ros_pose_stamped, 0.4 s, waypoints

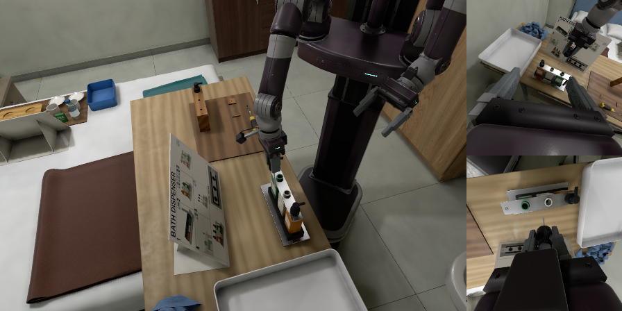R 541 -79 276, 7 15 -99, 62 76 16, 31. L 371 139 424, 75 -37 -55, -44 -90 0, 94. Base. Camera 1105 194 1062, -52 -39 -76, -54 84 -7
right_pose: {position: {x: 0.5415, y: -0.0794, z: 0.2758}, orientation: {x: 0.333, y: 0.939, z: 0.081, w: 0.008}}
right_gripper: {position: 0.0310}
left_pose: {position: {x: 0.3706, y: 0.1388, z: 0.4241}, orientation: {x: 0.857, y: -0.197, z: 0.463, w: 0.107}}
left_gripper: {position: 0.0940}
base: {forward: 0.0000, left: 0.0000, turn_left: 0.000}

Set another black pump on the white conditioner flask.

right_pose: {position: {x: 0.5320, y: -0.0425, z: 0.2707}, orientation: {x: 0.181, y: 0.979, z: 0.087, w: 0.014}}
right_gripper: {position: 0.0000}
left_pose: {position: {x: 0.3706, y: 0.1395, z: 0.4240}, orientation: {x: 0.857, y: -0.197, z: 0.463, w: 0.107}}
base: {forward: 0.0001, left: 0.0001, turn_left: 0.000}
